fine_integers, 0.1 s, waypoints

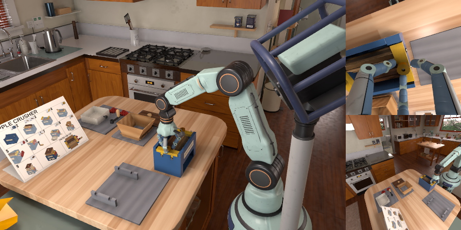R 401 -187 1071, -1 -1 -100, 88 48 -1, 38, tips 0 -27 147, 23 13 147, -23 13 147. Base. Camera 194 823 1845, 15 -85 -50, -99 -17 -1
40136,-18665,107100,-16020,-26986,197,3767,0,-2707,14701,2305,1337,14661,-2343,1299,14695,0,0,0

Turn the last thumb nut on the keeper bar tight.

40171,-18660,107117,-5122,-30986,94,3889,0,-2648,14698,2318,1416,14667,-2334,1283,14698,-31,76,8
